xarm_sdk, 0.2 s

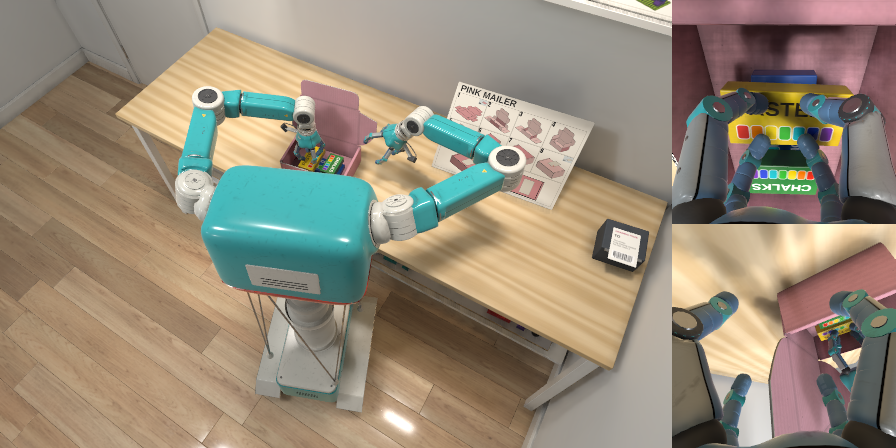R 444 -186 126, 19 54 -82, -11 84 53, 94, tips 0 -54 123, 54 0 123, 0 54 123, -54 0 123. L 438 58 53, 0 0 -100, 85 53 0, 39, tips 0 26 123, 26 0 123, 0 -26 123, -26 0 123. Base. Camera -608 -283 1322, 52 13 -84, 17 -98 -5
right.set_servo_cartesian([443.5, -185.9, 125.6, 147.4, 12.7, 179.6])
right.set_gripper_position(633)
right.move_thumb(0.0, -53.5, 122.8)
right.move_index(53.5, 0.0, 122.9)
right.move_middle(0.0, 53.8, 123.0)
right.move_ring(-53.5, 0.0, 123.0)
left.set_servo_cartesian([438.1, 57.5, 53.0, 179.8, -0.2, 121.7])
left.set_gripper_position(266)
left.move_thumb(0.0, 26.5, 123.0)
left.move_index(26.0, 0.0, 122.9)
left.move_middle(0.0, -26.4, 123.0)
left.move_ring(-26.0, 0.0, 123.0)
base.move(0.0, 0.0, 0.0)

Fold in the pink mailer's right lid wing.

right.set_servo_cartesian([448.3, -155.5, 125.3, 147.6, 12.9, 179.5])
right.move_thumb(0.0, -53.3, 122.8)
right.move_index(54.4, 0.0, 122.8)
right.move_middle(0.0, 53.8, 123.1)
right.move_ring(-54.1, 0.0, 122.9)
left.set_servo_cartesian([437.1, 58.2, 45.3, 179.8, -0.1, 121.9])
left.move_thumb(0.0, 26.1, 123.3)
left.move_index(26.2, 0.0, 123.3)
left.move_middle(0.0, -26.8, 123.3)
left.move_ring(-26.7, 0.0, 123.6)
base.move(-0.1, 0.0, 0.0)
